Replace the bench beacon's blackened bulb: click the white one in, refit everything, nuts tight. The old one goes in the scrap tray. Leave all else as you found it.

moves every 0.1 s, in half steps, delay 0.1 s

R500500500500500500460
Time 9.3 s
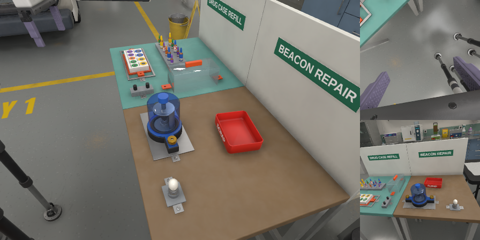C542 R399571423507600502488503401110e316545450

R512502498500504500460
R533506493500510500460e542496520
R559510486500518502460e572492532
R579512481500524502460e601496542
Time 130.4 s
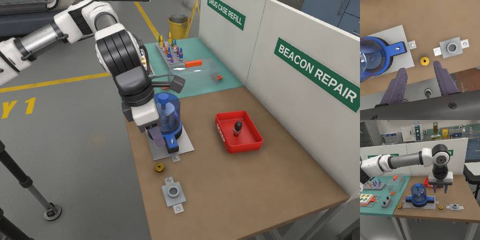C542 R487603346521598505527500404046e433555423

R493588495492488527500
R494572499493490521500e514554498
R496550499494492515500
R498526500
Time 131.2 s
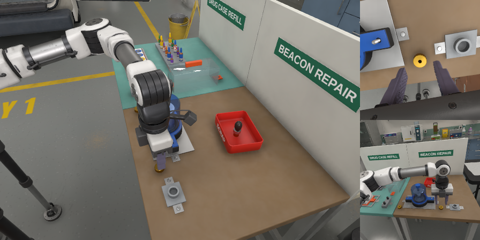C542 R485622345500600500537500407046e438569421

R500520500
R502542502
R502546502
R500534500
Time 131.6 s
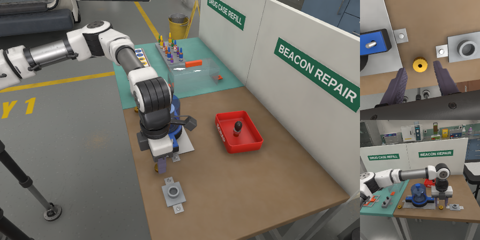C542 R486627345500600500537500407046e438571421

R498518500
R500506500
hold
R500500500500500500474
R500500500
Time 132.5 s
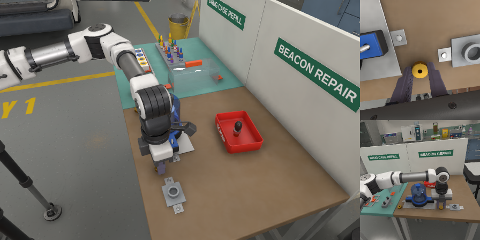C542 R486631345500600500536500407026e438573421

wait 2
R500488500500492500490
R500474500500484500500
R500460500500476500500
R500452500500470500500
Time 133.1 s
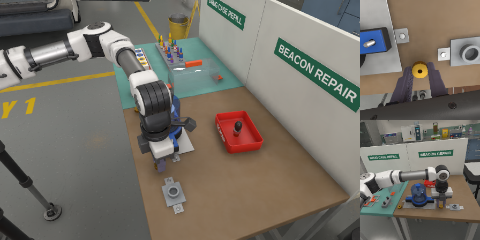C542 R486627345500600500544500410025e438572421

R500446500500466500500
R502446502500464500500
R505454509500464500500
R508460515500466500500
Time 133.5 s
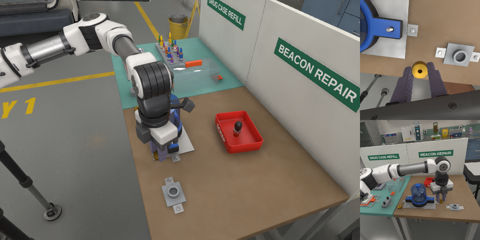C542 R486616346500600500565500424025e438566421

R511470524500466500500
R514478530500464500500
R519490539500464500500
R520496543500466500500
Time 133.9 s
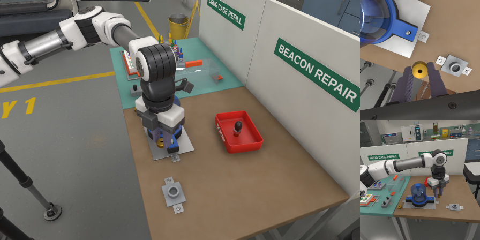C542 R488610351500600500583500444025e436561422

R522500547500466500500e489504521
R520502545500468498500
R517502535500476498500
R513500526502484500500
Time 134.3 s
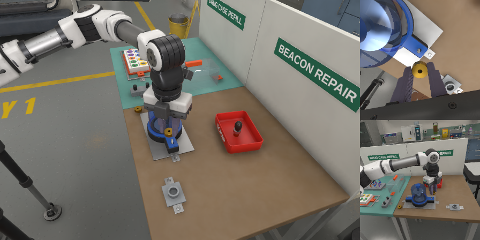C542 R493610361500600500594500466025e433561427

R506500513502492500500
R501500504500496500500
hold
hold
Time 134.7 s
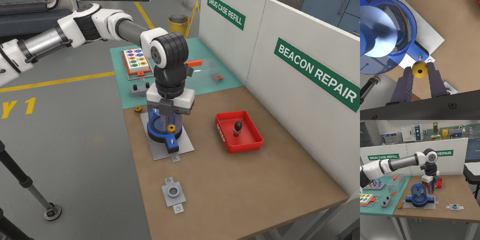C542 R494610363500600500596500471025e432561428

R500512500500494500500
R500522500500486500500
R500526500500478500500
R500522500500472500500
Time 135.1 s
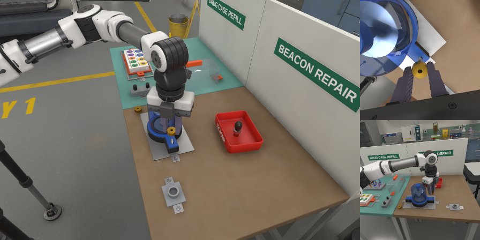C542 R494613363500600500598500478025e432562428

R500520500500474500500
R500518500500480500500
R500518500500488500500
R500520500
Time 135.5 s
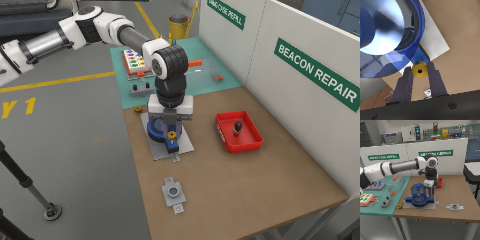C542 R494618363500600500600500495025e433563428

R500520500500498500500
R500520500
R498512500
hold
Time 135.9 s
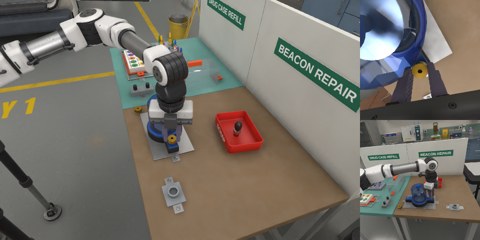C542 R494621363500600501600500497025e433565429

hold
R498506498498548500500
R498506498500594500500
R498504498500610502500
R498504498500612502500e504522501
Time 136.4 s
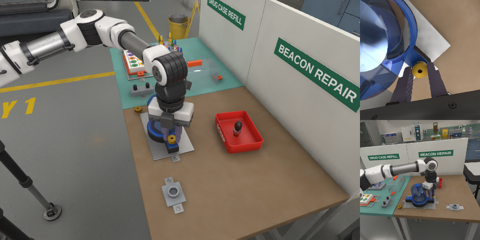C542 R494621363500600500594500465025e433566429

R498504498500614502500
R498504498500614502500
R498504498500614502500
R498504498502614502500
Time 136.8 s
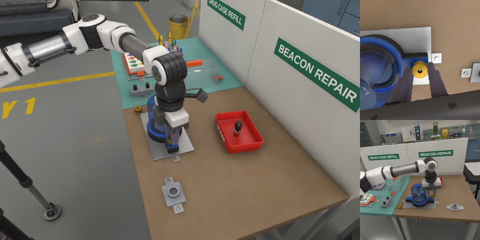C542 R494621363501600500538500407025e433569429

R498504498502614502500
R498504498502614502500
R498504498502614502500
R498504498502612502500
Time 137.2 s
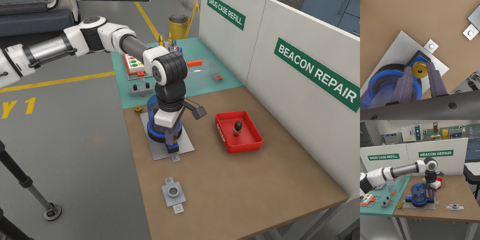C542 R494621363500600500457500410025e433571429

R498504498500612502500e502516500
R498504498500614502500
R498504498500614502500
R498504498500614502500
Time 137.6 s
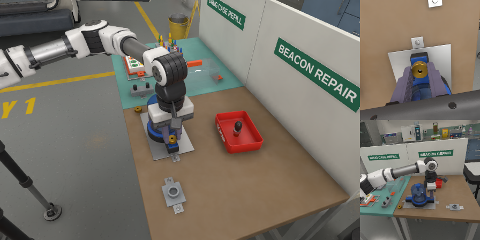C542 R494622363500600500402500481025e434573429

R498504498502614502500
R498504498502614502500
R498504498500614502500
R498504498500614502500e502512498
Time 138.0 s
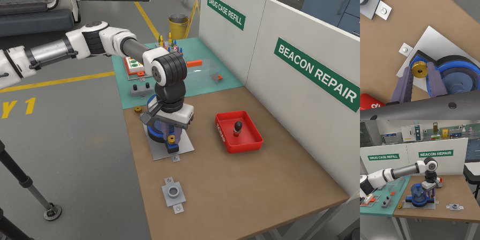C542 R494622363501600500414500551025e434574429

R498504498502614502500
R498504498502612502500
R498504498502612502500
R498504498502614502500
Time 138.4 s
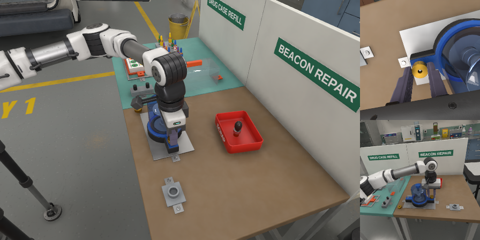C542 R494622364501600500479500598025e434576429

R498504498502614502500
R498504498502606502510e505510495
R498504498502568502508
hold
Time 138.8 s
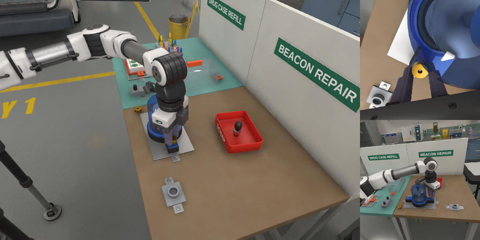C542 R494622364500600500557500582025e434577429

R499504496500506500500
R500502498
hold
R500498500500492500500
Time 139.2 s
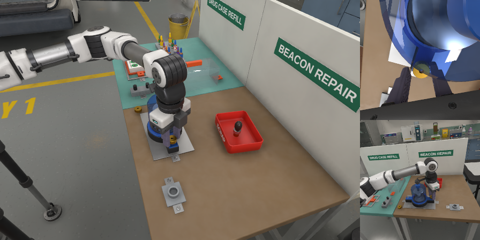C542 R494622363500600500566500575033e434577429

R500500500500454500500
R500500500500412500500
R500500500500392500500
R500500500500388500500
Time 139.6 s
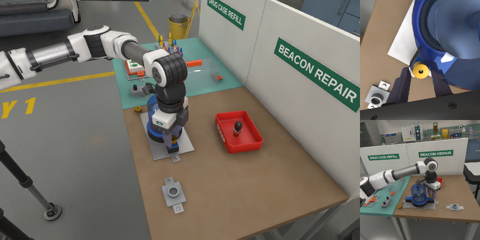C542 R494622363500600500528500596033e434576429

R500500500500388498500
R500498500500388498500e500498500
R500498500498388500500
R500500500498388500500
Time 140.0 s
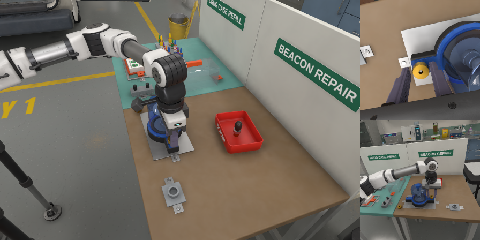C542 R494622363500600501457499590033e434575429

R500502500500388498500
R500500500500388498500
R500500500500388500500
R500500502498388500500e500498500
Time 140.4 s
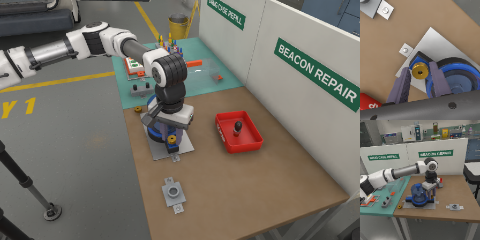C542 R494622363500600500404500528033e434574429

R500500500498388498500
R500500500500388498500
R500498500500390500500
R500498500500390500500
